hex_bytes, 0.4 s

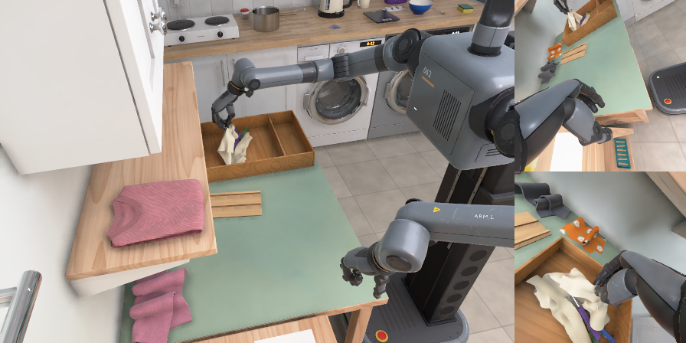R -152 737 1162, 7 100 1, -98 7 -18, 0, tips 17 45 121, 24 57 124, 6 57 124, -13 53 121. L 215 736 465, 12 98 -17, 57 -21 -80, 43, tips 17 -17 124, 26 -77 125, 6 -76 125, -13 -40 67. Base. Camera 1699, -3 64 77, 100 5 0

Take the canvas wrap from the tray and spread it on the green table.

800800800800800800FFF8008008008008008008008008008008008008008008008008008008EA800800800800800800800800800800800800800800800
